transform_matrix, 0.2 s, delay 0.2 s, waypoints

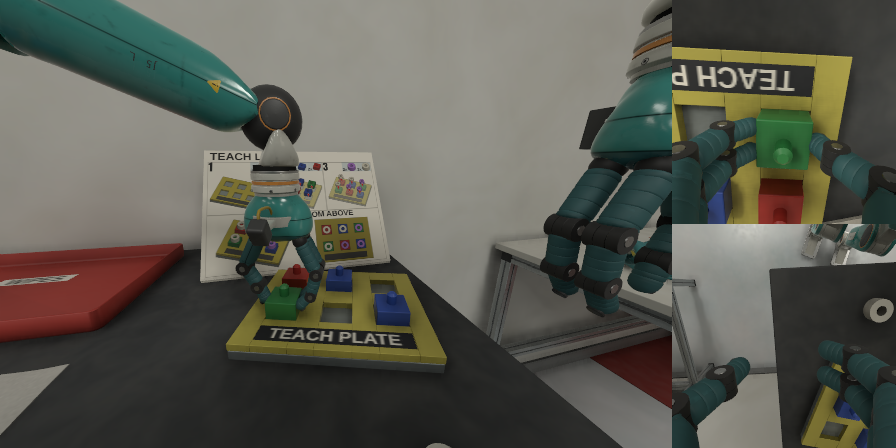R 382 -202 145, 0 2 -100, -32 95 2, 56, tips 0 -37 145, 12 36 147, -12 35 147. L 482 110 51, 0 0 -100, -1 100 0, 38, tips 0 28 145, 12 -28 146, -12 -28 147. Base. Head 5 15. Camera 201 8 235, 96 8 -26, 9 -100 0
right matrix: -0.948 -0.319 0.003 0.382 -0.319 0.948 0.017 -0.202 -0.009 0.015 -1.000 0.145; gripper: 0.056; thumb: 0.000 -0.037 0.145; index: 0.012 0.036 0.147; middle: -0.012 0.035 0.147
left matrix: -1.000 -0.012 -0.001 0.482 -0.012 1.000 -0.001 0.110 0.001 -0.001 -1.000 0.051; gripper: 0.038; thumb: 0.000 0.028 0.145; index: 0.012 -0.028 0.146; middle: -0.012 -0.028 0.147
base: 0.000 0.000 0.000
head: 0.088 0.262

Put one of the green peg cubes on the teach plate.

right matrix: -0.948 -0.319 0.003 0.383 -0.319 0.948 0.017 -0.202 -0.009 0.015 -1.000 0.145; middle: -0.012 0.036 0.147
left matrix: -1.000 -0.013 -0.001 0.482 -0.013 1.000 -0.001 0.110 0.001 -0.001 -1.000 0.045; gripper: 0.023; thumb: 0.000 0.009 0.139; index: 0.012 -0.012 0.142; middle: -0.012 -0.012 0.143
head: 0.081 0.262
